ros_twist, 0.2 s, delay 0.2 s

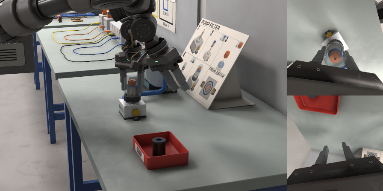R 549 -347 172, 49 -9 -87, -32 91 -27, 44. L 456 -98 99, 0 0 -100, -71 70 0, 57. Base. Camera 138 -1658 596, 21 93 -31, 97 -23 -1

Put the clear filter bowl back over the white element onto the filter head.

right_twist: {linear: {x: 0.000, y: 0.000, z: 0.000}, angular: {x: 0.00, y: 0.00, z: 0.00}}
right_gripper: {position: 0.044}
left_twist: {linear: {x: 0.002, y: -0.002, z: -0.001}, angular: {x: 0.00, y: 0.00, z: -2.05}}
left_gripper: {position: 0.048}
cmd_vel: {linear: {x: 0.000, y: 0.000}, angular: {z: 0.00}}
